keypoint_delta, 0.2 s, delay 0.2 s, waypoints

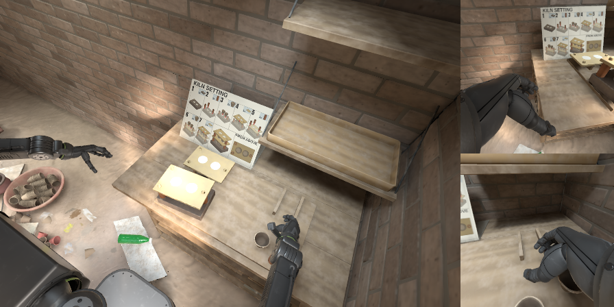R 215 786 341, -30 76 58, 89 0 46, 44, tips 13 11 104, 17 68 105, 3 68 105, -10 68 102, -23 70 92. L -481 776 572, 56 79 -24, -32 -7 -95, 75, tips 13 5 105, 18 -83 105, 3 -83 105, -11 -84 103, -23 -81 90. Base. Camera 897, 4 77 64, 100 -5 0

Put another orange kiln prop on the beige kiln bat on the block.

R561517478503490520517490512t500500500i500500500m500500500r500500500l500500500 L499501500502499505499498496t500499500i500500500m500501500r500500500l499497498 B500501500
